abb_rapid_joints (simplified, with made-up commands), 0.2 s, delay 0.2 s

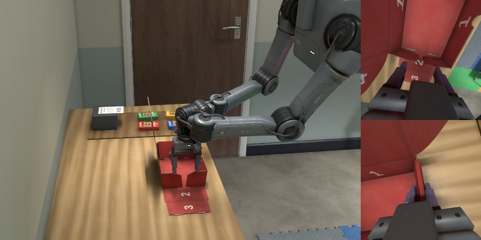R joints 11 11 -35 85 8 -61 30, 552 -117 35, 54 0 -84, -1 -100 0, 25. L joints 24 -9 3 73 -59 -101 -28, 535 124 95, 2 -1 -100, -100 -6 -2, 71. Torso joints 554. Base. Camera 752 1520 948, -13 -90 -42, -99 14 1
T_ROB_R: MoveAbsJ [10.7,11.1,-34.6,85.2,7.8,-61.0,29.6], v10, fine, tool0;
T_ROB_R: g_MoveTo 24.8;
T_ROB_L: MoveAbsJ [24.4,-9.2,3.4,72.6,-58.8,-101.0,-28.0], v10, fine, tool0;
T_ROB_L: g_MoveTo 71.4;
Set_torso [554.0];
Set_base [0.0,0.0,0.0];

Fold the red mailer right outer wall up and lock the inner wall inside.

T_ROB_R: MoveAbsJ [10.7,11.2,-34.6,85.2,7.9,-61.1,29.6], v10, fine, tool0;
T_ROB_R: g_MoveTo 24.4;
T_ROB_L: MoveAbsJ [25.4,-9.3,2.5,70.5,-59.3,-101.3,-29.4], v50, fine, tool0;
Set_base [0.0,-0.1,0.0];
